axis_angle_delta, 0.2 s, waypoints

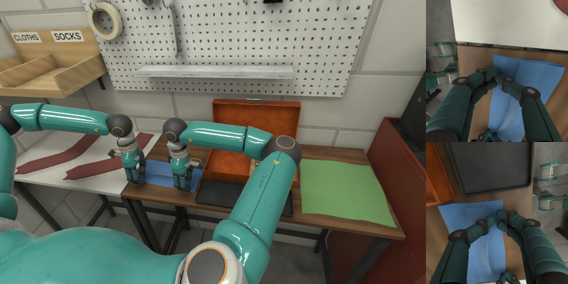R 452 -59 18, -1 1 -100, -99 15 1, 1, tips 0 -11 145, 12 6 147, -12 7 147. L 465 119 18, 1 0 -100, 100 -2 1, 0, tips 0 6 146, 12 -7 147, -12 -6 147. Base. Camera -34 -280 596, 77 18 -61, 17 -98 -7

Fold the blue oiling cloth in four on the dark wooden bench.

right position: 0.2 0.1 -0.2; rotation: -0.02 -0.41 0.91 0.1; gripper: 0.0; thumb: 0.0 0.4 0.1; index: 0.0 -0.6 0.0; middle: 0.0 -0.5 0.0
left position: 0.2 -0.1 -0.2; thumb: 0.0 -0.9 -0.5; index: 0.0 0.5 -0.3; middle: 0.0 0.6 -0.3
base: 0.0 0.0 0.0
